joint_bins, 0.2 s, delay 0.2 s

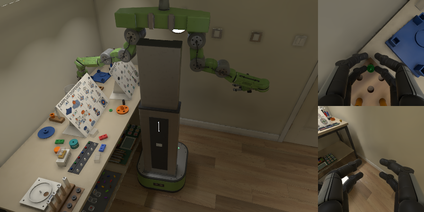R joints 88 7 59 10 103 -143 23, 263 -546 160, 67 51 -54, 60 -80 0, 40, tips 18 -28 147, 18 28 146, -18 28 146, -18 -28 147. L joints 79 27 32 18 39 -68 60, 272 782 69, 35 27 -90, 61 -79 0, 14, tips 18 15 147, 18 -15 147, -18 -17 147, -18 17 147. Torso joints 820. Base. Camera -1244 -220 1150, 75 15 -64, 19 -98 -1

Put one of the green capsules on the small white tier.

128 128 128 128 128 128 128 82 128 128 128 128 128 128 128 128 128 128 128 128 128 121 142 129 129 117 136 28 128 128 128 128 128 128 128 128 128 128 128 128 128 128 128 128
